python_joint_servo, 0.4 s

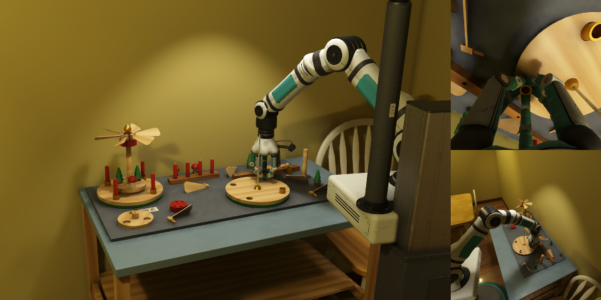R joints -26 46 85 -1 49 -68, 606 264 55, -2 -2 -100, -7 100 -2, 17, tips 0 -16 146, 15 -5 146, 10 13 146, -10 14 146, -16 -5 146. Torso joints 647. Base. Camera -1119 811 772, 92 -21 -33, -22 -98 2
arm.servo_j([-0.453, 0.811, 1.490, -0.009, 0.861, -1.184])
arm.gripper.move(0.017)
arm.move_thumb(0.000, -0.016, 0.146)
arm.move_index(0.015, -0.005, 0.146)
arm.move_middle(0.010, 0.013, 0.146)
arm.move_ring(-0.010, 0.014, 0.146)
arm.move_little(-0.016, -0.005, 0.146)
torso.move(0.647)
base.move(0.000, 0.000, 0.000)

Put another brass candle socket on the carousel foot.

arm.servo_j([-0.453, 0.820, 1.488, -0.009, 0.852, -1.184])
arm.gripper.move(0.002)
arm.move_thumb(0.000, -0.006, 0.141)
arm.move_index(0.000, 0.000, 0.137)
arm.move_middle(0.000, 0.001, 0.138)
arm.move_ring(0.000, 0.002, 0.138)
arm.move_little(0.000, 0.000, 0.137)
